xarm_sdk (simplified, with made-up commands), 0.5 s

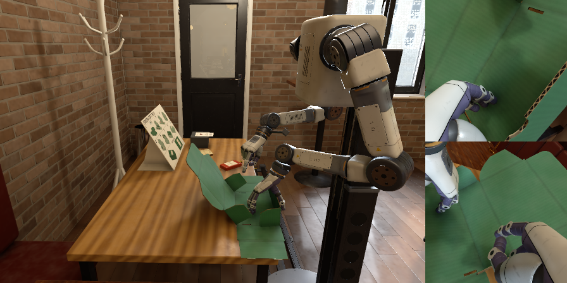R 275 -112 914, 9 8 -99, 73 67 12, 0, tips 32 78 94, 29 110 121, 5 40 64, -10 38 59, -22 37 54. L 231 83 831, -18 29 -94, -96 18 23, 96, tips 16 9 122, 21 -101 125, 4 -106 125, -13 -107 122, -28 -104 102. Base. Camera 417 995 1413, 2 -94 -33, -100 -2 0
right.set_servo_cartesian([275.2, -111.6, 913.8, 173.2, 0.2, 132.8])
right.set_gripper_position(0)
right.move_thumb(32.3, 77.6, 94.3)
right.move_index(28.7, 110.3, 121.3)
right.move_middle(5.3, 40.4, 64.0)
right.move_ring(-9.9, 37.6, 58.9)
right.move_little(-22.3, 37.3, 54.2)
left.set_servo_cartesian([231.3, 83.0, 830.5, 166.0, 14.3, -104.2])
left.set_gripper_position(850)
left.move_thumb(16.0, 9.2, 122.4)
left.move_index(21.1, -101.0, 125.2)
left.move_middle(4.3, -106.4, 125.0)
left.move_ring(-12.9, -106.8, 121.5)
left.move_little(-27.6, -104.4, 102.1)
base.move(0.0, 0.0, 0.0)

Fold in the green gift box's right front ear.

right.set_servo_cartesian([244.4, -142.7, 927.6, 179.6, 0.8, 149.1])
right.move_thumb(32.2, 77.8, 94.2)
right.move_ring(-9.9, 37.7, 58.8)
right.move_little(-22.1, 37.3, 54.6)
left.set_servo_cartesian([227.7, 84.9, 817.8, 162.0, 14.2, -105.7])
left.set_gripper_position(766)
left.move_thumb(14.0, 8.0, 123.4)
left.move_index(27.2, -91.0, 127.2)
left.move_middle(4.2, -106.3, 125.1)
left.move_ring(-13.0, -107.0, 121.5)
left.move_little(-27.5, -104.4, 102.1)
base.move(0.1, -0.2, 0.0)
